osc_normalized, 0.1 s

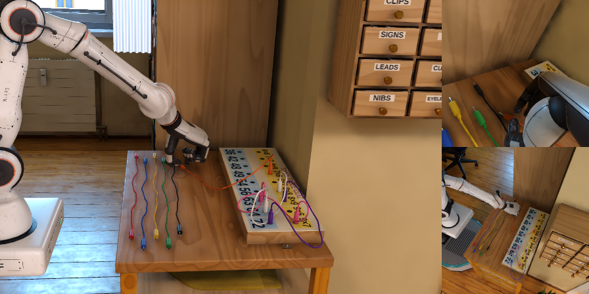R 534 301 790, -10 17 -98, 88 48 0, 3, tips 25 49 154, 25 85 157, 9 62 105, -14 57 94, -30 56 85. Base. Camera 454 -1249 1438, 12 93 -35, 99 -11 5

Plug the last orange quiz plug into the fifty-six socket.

[0.000, 0.002, -0.021, 0.004, 0.003, 0.005, 0.95, 0.000, 0.000, 0.000, 0.000, 0.000, 0.000, 0.000, 0.000, 0.000, 0.000, 0.000, 0.000, 0.000, 0.000, 0.000, 0.000, 0.000, 0.000]
